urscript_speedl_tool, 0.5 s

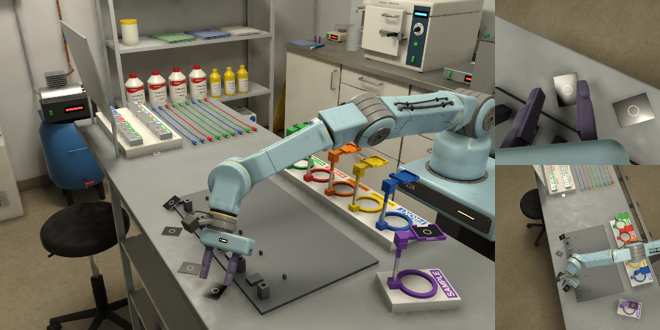R -86 574 687, -26 77 -58, -91 0 41, 41. Base. Camera 612, 0 44 90, 100 1 0

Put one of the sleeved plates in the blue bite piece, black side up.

speedl(in_tool([-0.006, 0.000, 0.008, 0.00, 0.00, 0.00]), a=5)
rq_move(109)
set_base([0.000, 0.000, 0.000])
